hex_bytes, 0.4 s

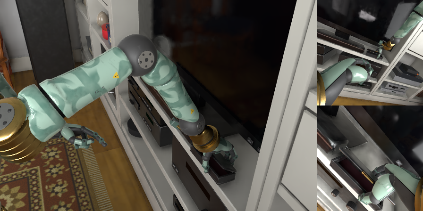R 154 575 584, -2 100 -1, 91 2 41, 45, tips 13 10 104, 18 67 105, 4 67 105. L -182 518 569, 53 37 -76, -79 -9 -60, 0, tips 28 -65 80, 24 -92 102, 4 -34 54. Camera 603, 0 55 84, 100 0 0

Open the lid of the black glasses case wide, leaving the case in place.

8008ED88580B81381EA38800800800800800800800800800800800800800800800FFF800800800800800800800800800
